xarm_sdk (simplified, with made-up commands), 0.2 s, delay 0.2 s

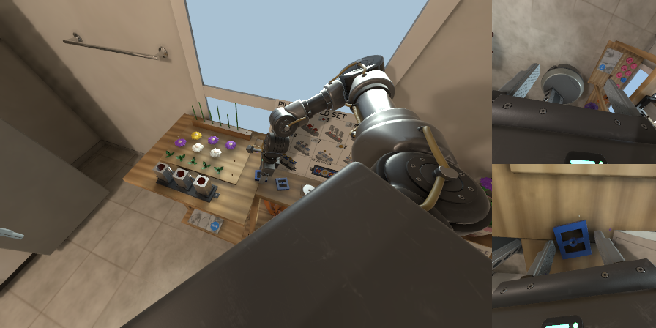R 407 -325 20, 11 13 -99, 78 -63 0, 67. L 481 440 202, 0 0 -100, 68 -74 0, 110. Base. Head -34 54. Camera 112 -41 649, 49 -33 -81, -56 -83 0
right.set_servo_cartesian([407.3, -324.8, 20.0, -180.0, -9.9, 51.3])
right.set_gripper_position(515)
left.set_servo_cartesian([480.9, 439.8, 202.4, 180.0, -0.3, 42.5])
left.set_gripper_position(850)
base.move(0.0, 0.0, 0.0)
head.move(-33.7, 53.8)

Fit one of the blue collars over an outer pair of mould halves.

right.set_servo_cartesian([407.2, -324.7, 17.1, -179.9, -9.8, 51.3])
right.set_gripper_position(313)
left.set_servo_cartesian([480.6, 439.9, 202.3, 180.0, -0.3, 42.5])
